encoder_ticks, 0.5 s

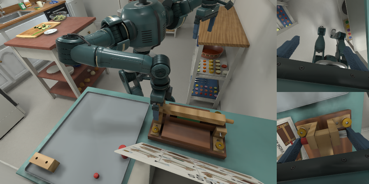R joints 117 52 -120 105 -76 78 12, 448 -257 138, -1 0 -100, -58 82 1, 110. L joints 124 49 -91 124 -57 98 -102, 313 163 287, 0 0 -100, 0 -100 0, 110. Torso joints 415. Base. Camera 729 -515 613, -61 36 -70, 58 81 -10
3380,2638,681,3248,1186,2939,2190,110,3461,2601,1018,3457,1399,3160,882,110,415,0,0,2048

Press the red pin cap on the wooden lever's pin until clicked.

3374,2637,680,3249,1181,2933,2192,98,3460,2600,1017,3456,1399,3160,882,110,414,0,0,2048
